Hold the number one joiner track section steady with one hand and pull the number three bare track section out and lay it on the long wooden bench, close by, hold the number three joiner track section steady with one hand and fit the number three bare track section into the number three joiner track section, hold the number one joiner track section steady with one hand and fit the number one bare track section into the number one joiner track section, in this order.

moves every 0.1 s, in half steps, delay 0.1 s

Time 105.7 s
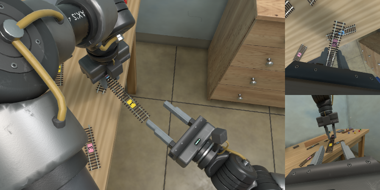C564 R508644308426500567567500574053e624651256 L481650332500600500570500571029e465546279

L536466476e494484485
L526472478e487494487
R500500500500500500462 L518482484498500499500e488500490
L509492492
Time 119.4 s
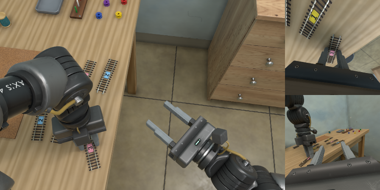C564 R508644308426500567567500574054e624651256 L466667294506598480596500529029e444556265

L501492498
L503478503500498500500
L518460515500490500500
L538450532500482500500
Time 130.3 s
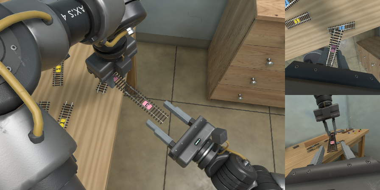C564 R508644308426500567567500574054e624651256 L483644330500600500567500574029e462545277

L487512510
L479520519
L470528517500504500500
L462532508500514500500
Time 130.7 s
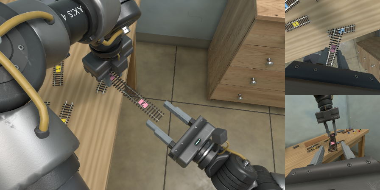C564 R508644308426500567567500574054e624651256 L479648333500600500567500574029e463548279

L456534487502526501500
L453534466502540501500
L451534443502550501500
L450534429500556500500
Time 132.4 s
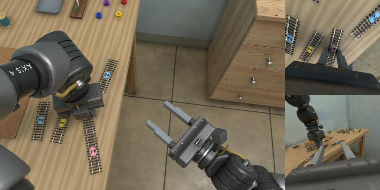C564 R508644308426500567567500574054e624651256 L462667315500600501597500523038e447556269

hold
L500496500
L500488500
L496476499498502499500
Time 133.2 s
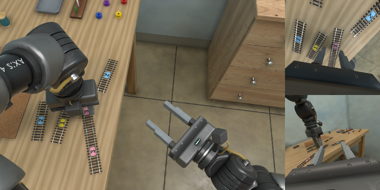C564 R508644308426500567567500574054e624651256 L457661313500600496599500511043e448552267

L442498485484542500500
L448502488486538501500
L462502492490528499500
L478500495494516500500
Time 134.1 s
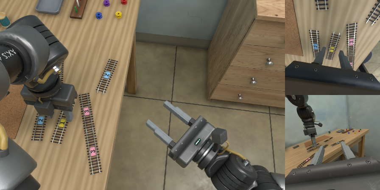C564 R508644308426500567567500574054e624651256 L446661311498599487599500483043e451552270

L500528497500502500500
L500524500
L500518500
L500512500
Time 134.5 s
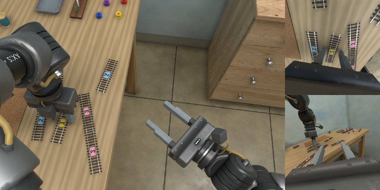C564 R508644308426500567567500574054e624651256 L446666311498599486598500482043e450555272

L500506500
L500504500500500500473
hold
hold
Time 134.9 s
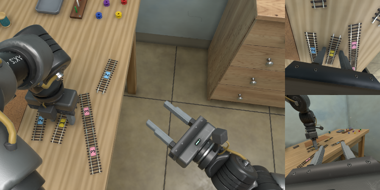C564 R508644308426500567567500574054e624651256 L446667311498599487598500482031e450555272

hold
hold
L501494498
L506482500500498500500
L519464503500490500500
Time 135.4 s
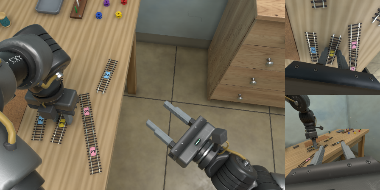C564 R508644308426500567567500574054e624651256 L446666311498599487598500482028e450554272

L535454505500480500500
L562458510500464500500
L584468515500450500500
L598476517498442499500
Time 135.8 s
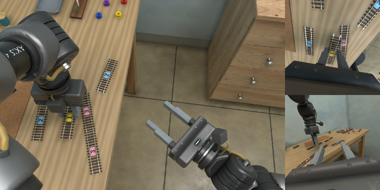C564 R508644308426500567567500574054e624651256 L457658313500599487600500505028e452550271

L602478518498440499500
L602480518498440499500
L604478519500438500500
L602480518500438500500e517504517
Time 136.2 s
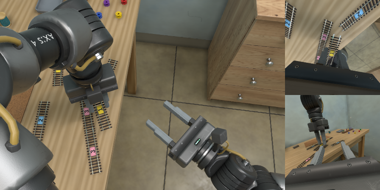C564 R508644308426500567567500574054e624651256 L477654316506599487590500545028e456549274

L599478515500442500500
L589476506501452498500
L575470498501464498500
L557468485500480497500
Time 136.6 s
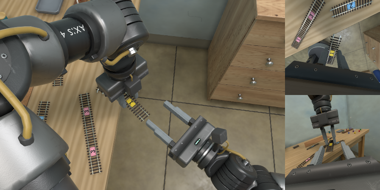C564 R508644308426500567567500574054e624651256 L495649318510599491570500572028e460548277

L542468478498492499500
L526476478
R500500500500500500462 L516482484
L508492494500500500500
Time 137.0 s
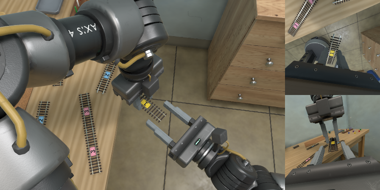C564 R508644308426500567567500574054e624651256 L501644314510599491567500574028e461545275

hold
hold
hold
hold
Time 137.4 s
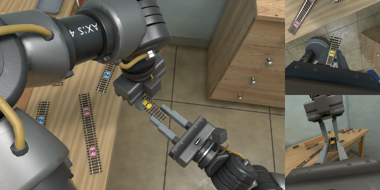C564 R508644308426500567567500574029e624651256 L501644314510599491567500574028e461545275

hold
hold
L500500500500500500514
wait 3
L500492500
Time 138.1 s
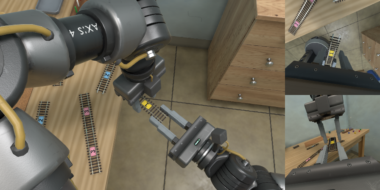C564 R508644308426500567567500574029e624651256 L501644314510599491567500574042e461545275

L500480500
L488468505502504501500
L467462517504510501500
L439472532507520504500
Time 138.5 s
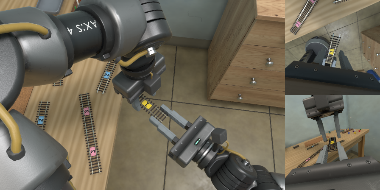C564 R508644308426500567567500574029e624651256 L500640315510599491568500573042e461542273

L411494548510528506500
L392520558512534507500
L386538561513536506500
L387550560513536506500
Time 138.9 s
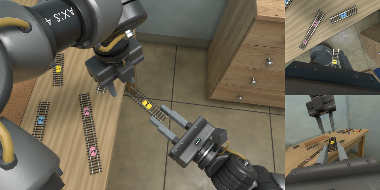C564 R508644308426500567567500574029e624651256 L482640325505600497581498558042e459544272

L389554558514536509500
L387554560514538509500
L389554561515538507500
L390552559515536507500
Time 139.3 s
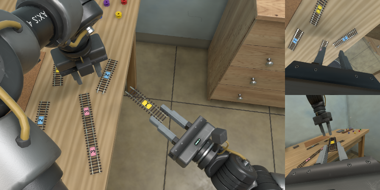C564 R508644308426500567567500574029e624651256 L460650336501600504594497535042e457552277

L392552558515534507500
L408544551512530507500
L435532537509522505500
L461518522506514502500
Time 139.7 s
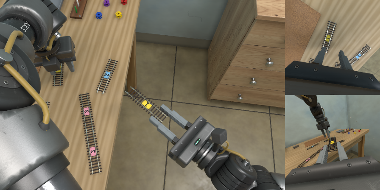C564 R508644308426500567567500574029e624651256 L440660347499599512599499514042e457562281

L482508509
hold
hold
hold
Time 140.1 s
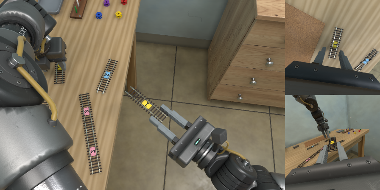C564 R508644308426500567567500574029e624651256 L437661349499599514600499510042e456564282

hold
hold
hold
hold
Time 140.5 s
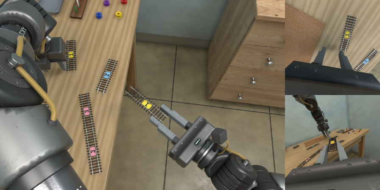C564 R508644308426500567567500574029e624651256 L437661349499599514600500510042e456564282

L506500508
L514502517
L527504530
L532504537
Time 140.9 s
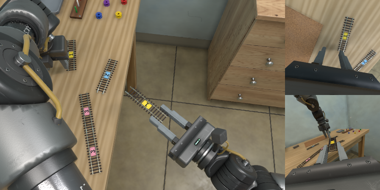C564 R508644308426500567567500574029e624651256 L439662352499599514600499510042e459565284

L530502536502500501500
L521502525
L511500512
L505500504
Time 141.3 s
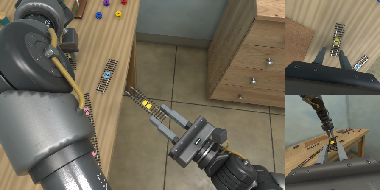C564 R508644308426500567567500574029e624651256 L444662357499599514600500510042e463567288

hold
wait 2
L504500501500498500500
L507500501500496500500
L512500502
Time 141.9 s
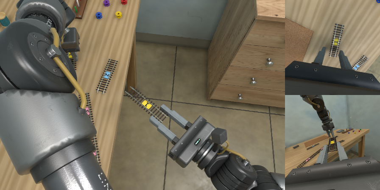C564 R508644308426500567567500574029e624651256 L444662357499599514599500511042e464567288

L512498502500496500500
hold
hold
hold
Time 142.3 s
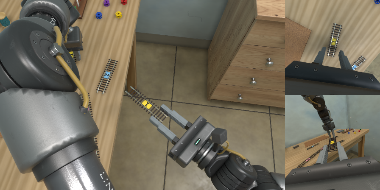C564 R508644308426500567567500574029e624651256 L446662358498599514599500513042e464567289

L501508498
L501516498
L501522498
L500522500
L500518500
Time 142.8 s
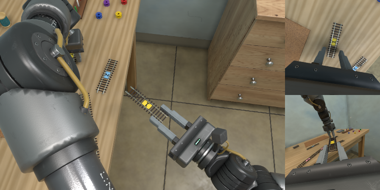C564 R508644308426500567567500574029e624651256 L446665358498599514599500513042e464569289

L500512500
L500506500
L500504500500500500473
hold
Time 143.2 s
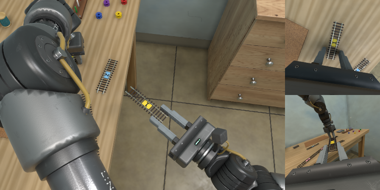C564 R508644308426500567567500574029e624651256 L446667358498599514599500513043e464570290

hold
hold
hold
L503494500
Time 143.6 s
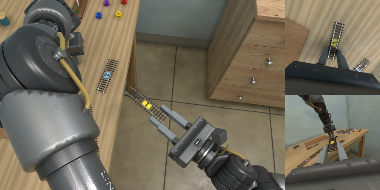C564 R508644308426500567567500574029e624651256 L446667358498599514599500513029e464570289

L504480498
L516460490500492500500e503456490
L535446474500480500500
L560444456500466500500
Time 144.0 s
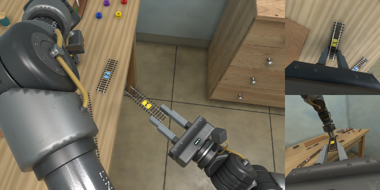C564 R508644308426500567567500574029e624650256 L448663357498599514599500516029e464563287

L580450442500454500500
L592456434497446500500
L597458430497444500500
L597458430498446499500
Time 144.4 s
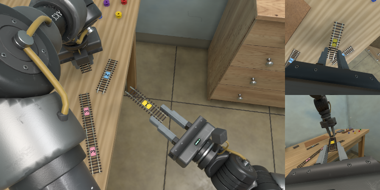C564 R508644308426500567567500574029e624650256 L463653345493599513589500546029e463550281

L593460432498448499500
L577466442498460499500
L560476454497472500500e506484492
L540486471e498498496
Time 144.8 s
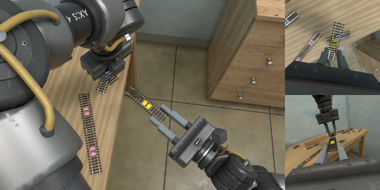C564 R508644308426500567567500574029e624651256 L480645333490599511570500571029e464543277

L521494484498494499500e493506499
L508498494e494506500
L503500497
hold
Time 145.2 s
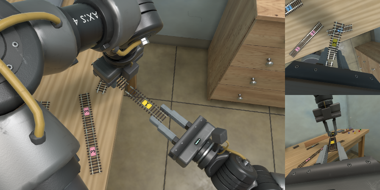C564 R508644308426500567567500574029e624651256 L484644330490599509567500575029e463544277

hold
L503498497
L502498494
L504498493
L505498494
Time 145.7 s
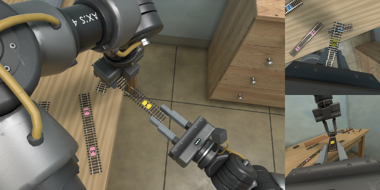C564 R508644308426500567567500574029e624651256 L485644329490599509567500574029e463544276

L507500495
L508500494
L509500492
L511500491
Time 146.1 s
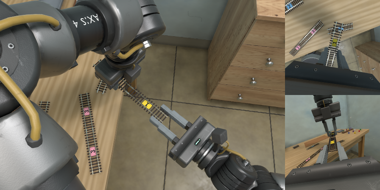C564 R508644308426500567567500574029e624651256 L486644328490599510567500575029e463544276

L511500491
L512500489
L512500489
L513500490
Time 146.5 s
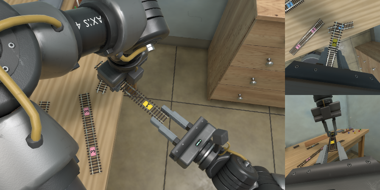C564 R509644307426500567567500574029e624651256 L487644327489599510567500575029e464543276

hold
hold
L503500497
L499500502
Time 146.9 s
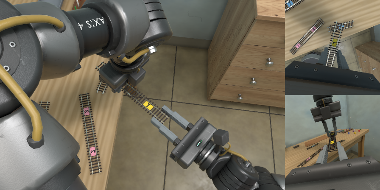C564 R509644307426500567567500574029e624651256 L487644327489599510567500575029e464543276

L499500502
hold
hold
hold
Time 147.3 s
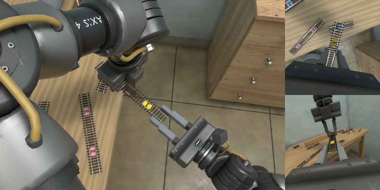C564 R508644308426500567567500574029e624651256 L487644327489599510567500574029e464543276

R499500502500500500525
hold
hold
hold
hold
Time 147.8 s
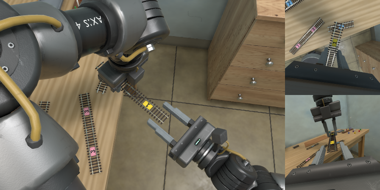C564 R508644308426500567567500574054e624651256 L487644327490599509567500574029e463543276

hold
L499502502
L493504505
L488510511
L482518516
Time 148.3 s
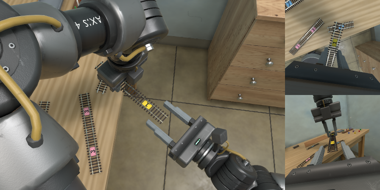C564 R508644308426500567567500574054e624651256 L486645328490599509567500574029e463544277

L472524521502504501500
L462528523502510501500
L454528521500520500500
L443526515500532500500
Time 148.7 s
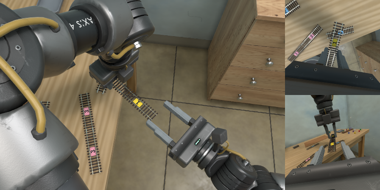C564 R508644308426500567567500574054e624651256 L479650332490599510572500570029e462548278

L435524509500544500500
L428522502502552501500
L425520500502558501500
L423520498502560501500
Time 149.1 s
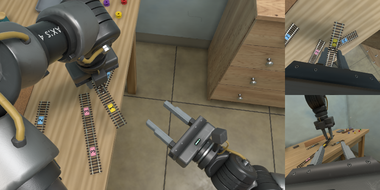C564 R508644308426500567567500574054e624651256 L465655333494599513591500542029e454552274

L428520499500560500500
L430524499500558500500
L440528500500550500500
L453534497502538501500
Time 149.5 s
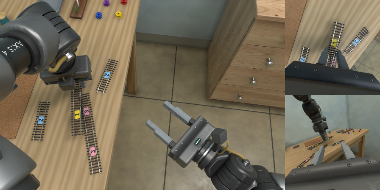C564 R508644308426500567567500574054e624651256 L451660333499599514600500505029e448556270

L470536498502526501500
L483534499500514500500
L494526500
L500516500
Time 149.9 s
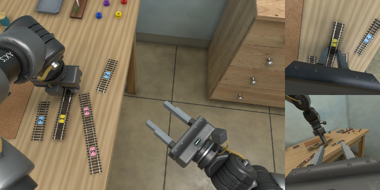C564 R508644308426500567567500574054e624651256 L447667333501599514600500492029e447560271

L500506500
hold
hold
hold
L501502498500500500514
